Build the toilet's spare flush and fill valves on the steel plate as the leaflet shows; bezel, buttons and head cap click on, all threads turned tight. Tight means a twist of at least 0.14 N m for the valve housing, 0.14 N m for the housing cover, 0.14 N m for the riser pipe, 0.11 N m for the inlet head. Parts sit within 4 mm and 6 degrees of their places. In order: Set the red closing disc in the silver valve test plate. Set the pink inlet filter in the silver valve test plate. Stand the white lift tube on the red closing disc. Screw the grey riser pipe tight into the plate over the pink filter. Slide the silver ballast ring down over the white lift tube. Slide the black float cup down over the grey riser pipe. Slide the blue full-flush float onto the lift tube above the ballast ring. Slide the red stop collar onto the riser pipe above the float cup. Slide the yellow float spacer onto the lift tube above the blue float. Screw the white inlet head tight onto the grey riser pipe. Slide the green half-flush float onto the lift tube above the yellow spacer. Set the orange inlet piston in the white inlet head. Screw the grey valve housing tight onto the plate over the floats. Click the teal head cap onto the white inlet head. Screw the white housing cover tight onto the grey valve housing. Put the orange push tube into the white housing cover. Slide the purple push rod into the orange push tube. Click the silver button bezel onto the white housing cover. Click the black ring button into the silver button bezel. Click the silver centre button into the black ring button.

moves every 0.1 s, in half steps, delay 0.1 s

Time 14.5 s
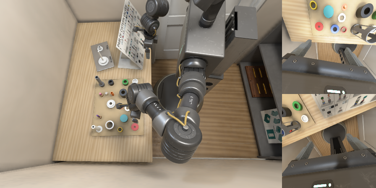C571 R501701392500600500519500598110e505605450 L484712297500600500519500598110e520615254

hold
R500496500 L500496500
R500486500e500488500 L500486500e500486500
R500474500e498474500 L500472500e498472500
R502462500e498460500 L500460500e498460500
R502452500e502454500 L502452500e502454500
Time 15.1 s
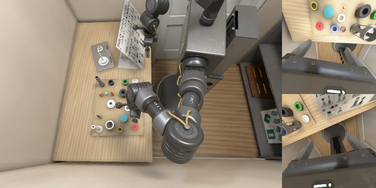C571 R501697392500600500519500598110e505602450 L484708297500600500519500598110e520612254

R500442500e508448503 L500442500e508448501
R500448500e506452503 L500448500e506452503
R502458502e500458500 L502458502e500458500
R500458502e500458500 L500458502e498458500
R498458500e498458500 L500460500e498458500
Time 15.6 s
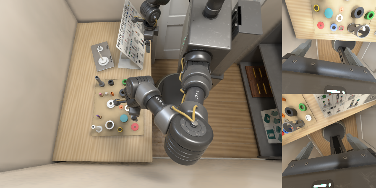C571 R501684392500600500519500598110e506590451 L484695297500600500519500598110e521600254

R500460500e498458500 L500460500e498458500
R502456500e500456500 L502456500e500458500
R500456500e500456500 L500454500e500456500
R500456500e500458500 L500456500e500458500
R500458500e500458500 L500458500e500458500
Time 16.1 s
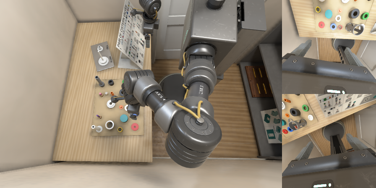C571 R501673392500600500519500598110e505579451 L484683297500600500519500598110e521589254

R500460500e500458500 L500460500e498458500
R500462500e498458500 L500462500e498458500
R502466500e496462497 L500466500e494462499
R502476500e494472497 L502476502e492472499
R500490500
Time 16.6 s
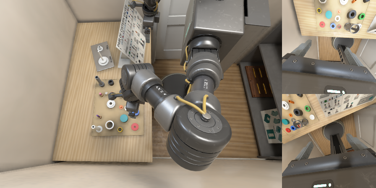C571 R501663392500600500519500598110e505568450 L484673297500600500519500598110e521578254

L500498500
L498498500
hold
hold
hold
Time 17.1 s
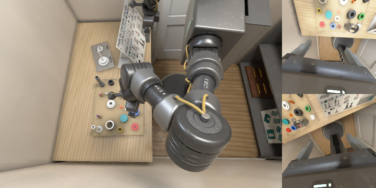C571 R501662392500600500519500598110e505566450 L484673297500600500519500598110e520576254

R482510509500518500500 L505484515500504498500
R464522518500538500500 L509468530501508496500
R447534527500556498500 L512452547499512496500
R435542533500566498500 L514444557499514494500
R427548536500576500500 L517436564499516492500
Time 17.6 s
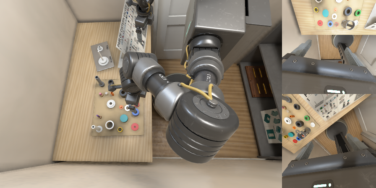C571 R493668395501600500547499588110e501571452 L486665303502600500525500597110e520570259

R424550537500580500500 L517432564499516492500
R427548534502578500500 L518434560501516492500e504466537
R431544533502574500500 L516440558501514492500e492486521
R441538526502562500500 L514450547501512492500e487494514
R454528518500546500500 L510462536501508494500e493490517
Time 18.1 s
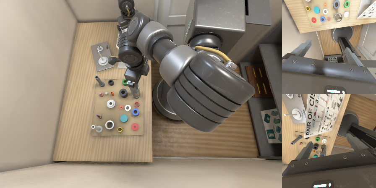C571 R474680405502600500593498537110e492584458 L490649319509600498538498592110e521559270

R476516512500526502500 L506478521501506496500e498492510
R493504505
L502498500
hold
hold
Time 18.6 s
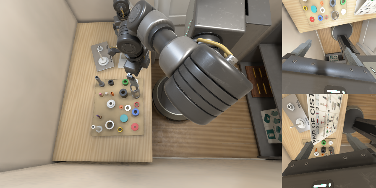C571 R470683407502600500598498522110e490588460 L491645323511599498542497591110e521557272

R500500500500500500500
hold
B500500503
B500500509
B500500517
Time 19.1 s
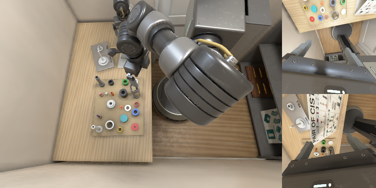C571 R469683406502600500597498522110e490588460 L491645323511599498541497591110e521557272

B500500524
R499500496 B500500530
L502500498 B500500536
B500500543
B500500548
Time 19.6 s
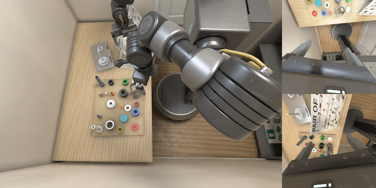C571 R468683393502600500594498533110e483588450 L499645313511599499531497595110e532557267

B500500553
L501500498500498500500 B500500559
B500500564
B500500568
R503498499 B500500571
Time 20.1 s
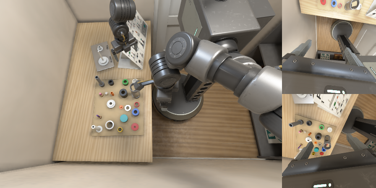C571 R469683369502600501585498553110e472588428 L517645297511599502508497600110e559558259

B500500575
B501500577
R500500500 L502498501 B501500581
B500500581
B500500583
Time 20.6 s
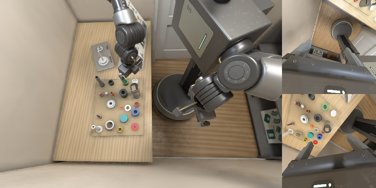C571 R479683337502600501566498575110e464588396 L546645282510599505479497598110e596558259

B500500584
B500500584
L501500502 B500500583
B500500583
B500500582
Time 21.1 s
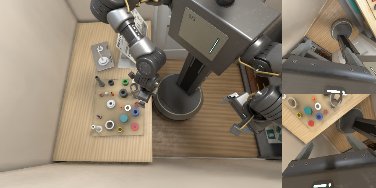C571 R500683308501600502539498592110e468588359 L580645277508599508449497586110e635558270

B500500579
B500500576
B500500573
B500500569
B500500565
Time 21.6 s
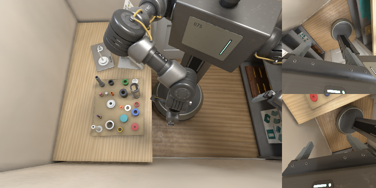C571 R526683288501600502510498599110e481588327 L612645282505599510426497568110e667558292

B500500562
B500500555
B500500551
B501500545
R498500502 B501500539
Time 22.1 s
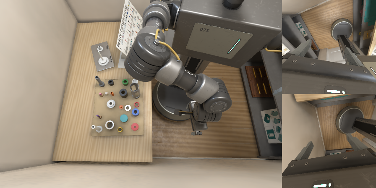C571 R549683278500600502488498599110e497588306 L634645291503599511413497550110e686558314

L496500500 B500500532
B500500526
B500500520
L498498500 B500500513
R496500499 L498500498500502500500 B500500506
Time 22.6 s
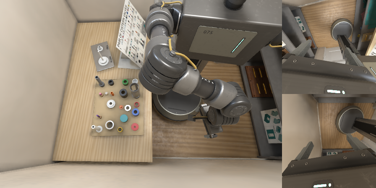C571 R560683276500600502478498598110e507588297 L644645297502599511409497541110e694558326

R496500499 B506500506
L498500500500500500500 B520500513
B533500522
B538501526
R503506488 B533501524
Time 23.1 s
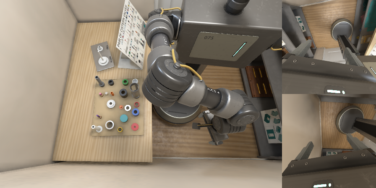C571 R564683266500600501473499596110e509588286 L646644292501599510407497536110e695557324

B518500512
B505500498
R496490524 B500500487
B500500476
L493496504 B501500464
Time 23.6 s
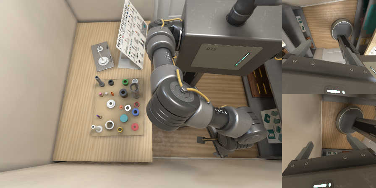C571 R565683259500600502472498596110e511588275 L647645285501599511407497536110e696558319

L496504483 B502500454
R497508483 B503500445
R497502495 B503500438
L497496510 B503500432
B502500428
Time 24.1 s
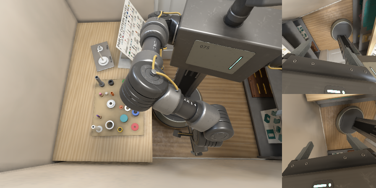C571 R542684260500600502492498600110e494588287 L628645270503599511415497553110e684558296

R498498506 B503500423
B503500423
B503500423
B503500425
B504500428
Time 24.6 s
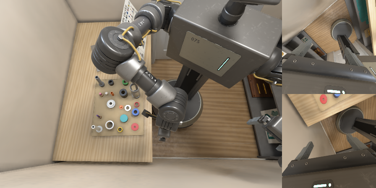C571 R512683274501600502521498598110e474588313 L597645259506599509434497575110e658557268

B503500435
B502500441
B502500450
B502500459
R504500498 B502500470
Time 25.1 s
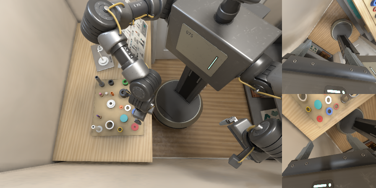C571 R491683291501600501542498591110e463588338 L571645257508599507453497588110e631557250

L503500501 B501500480
hold
R503498498 L504500500
R503498498
hold
